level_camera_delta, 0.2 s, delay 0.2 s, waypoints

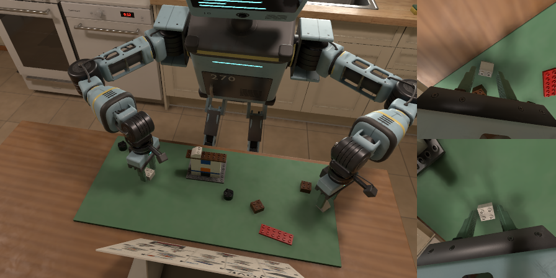R -191 810 623, 0 100 1, -42 1 -91, 47. L 367 791 507, 0 100 0, -84 0 -55, 46. Base. Camera 843, 1 72 69, 100 -1 0

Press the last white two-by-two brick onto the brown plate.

R500502500500499500469 L500500500499499500500 B500499500
